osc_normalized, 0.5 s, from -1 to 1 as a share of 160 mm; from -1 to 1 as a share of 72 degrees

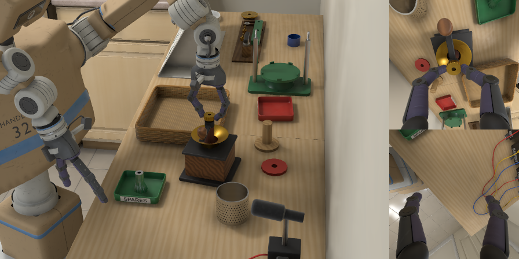R 349 -150 200, 27 11 -96, 94 -26 24, 126, tips 0 -74 146, 0 74 147. L 419 274 184, 0 0 -100, -99 -12 0, 24, tips 0 20 145, 0 -20 146. Base. Camera 1130 -925 1025, -45 71 -54, 86 52 -3

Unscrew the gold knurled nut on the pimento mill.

[0.000, 0.000, 0.000, 0.000, 0.000, 0.000, -1.00, 0.000, 0.000, 0.000, 0.000, 0.000, 0.000, 0.001, 0.003, -0.004, -0.005, -0.001, -0.402, 0.38, 0.000, 0.111, 0.014, 0.000, -0.140, 0.027, 0.000, 0.000, 0.000]
